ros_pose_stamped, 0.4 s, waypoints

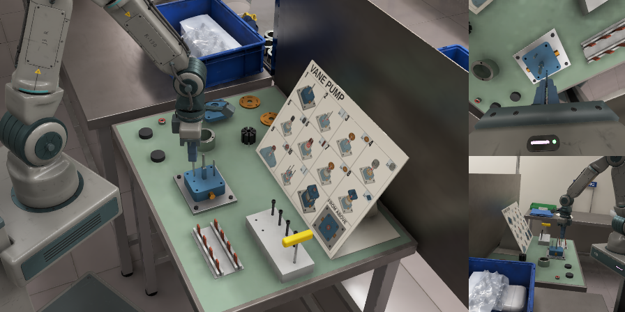R 340 -206 129, -1 0 -100, -79 -62 0, 3. Base. Camera -439 -954 1047, 60 47 -65, 63 -78 1
pose: {position: {x: 0.3399, y: -0.2064, z: 0.1293}, orientation: {x: -0.899, y: 0.437, z: 0.003, w: 0.001}}
gripper: {position: 0.0034}
base: {forward: 0.0000, left: 0.0000, turn_left: 0.000}

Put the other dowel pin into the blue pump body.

pose: {position: {x: 0.3400, y: -0.2068, z: 0.1136}, orientation: {x: -0.899, y: 0.437, z: 0.007, w: 0.005}}
gripper: {position: 0.0000}
